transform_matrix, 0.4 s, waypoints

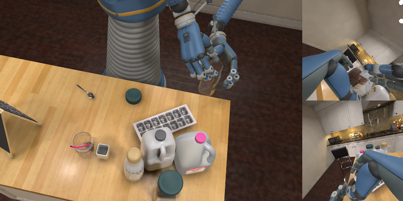R 756 -42 291, 52 47 -71, 67 -74 0, 63, tips 27 28 198, 37 116 200, 7 117 200, -22 109 194. L 746 -6 193, 35 -93 -15, -94 -35 -2, 121, tips 26 -1 198, 37 -148 200, 7 -149 199, -22 -149 194. Camera 1205 -733 1246, -40 32 -86, 55 83 5
right matrix: 0.526 0.671 0.522 0.756 0.476 -0.741 0.473 -0.042 0.704 0.000 -0.710 0.291; gripper: 0.063; thumb: 0.027 0.028 0.198; index: 0.037 0.116 0.200; middle: 0.007 0.117 0.200; ring: -0.022 0.109 0.194
left matrix: 0.035 -0.938 0.346 0.746 -0.146 -0.347 -0.926 -0.006 0.989 -0.018 -0.149 0.193; gripper: 0.121; thumb: 0.026 -0.001 0.198; index: 0.037 -0.148 0.200; middle: 0.007 -0.149 0.199; ring: -0.022 -0.149 0.194

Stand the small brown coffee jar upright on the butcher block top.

right matrix: 0.527 0.670 0.523 0.755 0.476 -0.742 0.472 -0.042 0.704 0.000 -0.710 0.293; gripper: 0.048; thumb: 0.031 0.061 0.191; index: 0.037 0.095 0.195; middle: 0.008 0.104 0.197
left matrix: 0.032 -0.938 0.345 0.727 -0.149 -0.346 -0.926 0.046 0.988 -0.022 -0.151 0.193; gripper: 0.122; thumb: 0.026 -0.002 0.198; middle: 0.007 -0.148 0.199
